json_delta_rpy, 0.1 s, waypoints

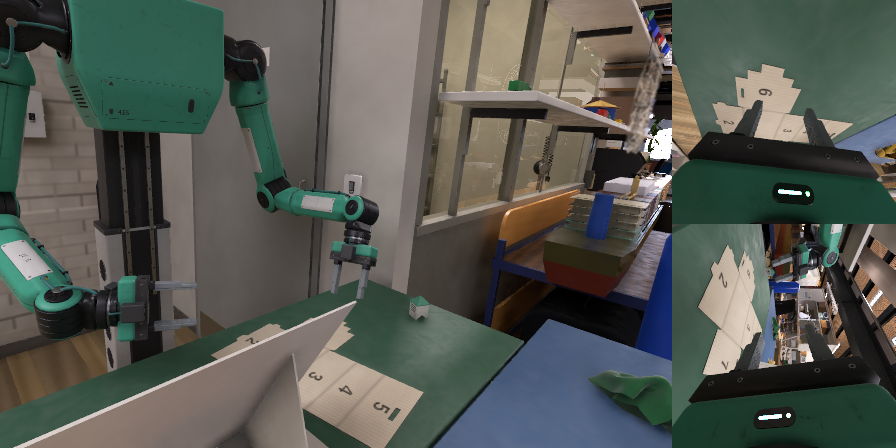R 412 -59 140, 38 92 -4, -16 11 98, 61. L 484 311 94, 18 -34 -92, 95 29 8, 62. Base. Camera 1081 -341 488, -69 69 -24, 69 72 7

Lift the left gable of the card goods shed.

{"right": {"position": {"x": -8.9, "y": 5.6, "z": -40.5}, "rotation": {"roll": 6.3, "pitch": 9.4, "yaw": -0.1}}, "left": {"position": {"x": -17.9, "y": -1.5, "z": -40.8}, "rotation": {"roll": 0.8, "pitch": 4.3, "yaw": -4.6}}, "base": {"forward": 0.6, "left": -0.5, "turn_left": 0.0}}
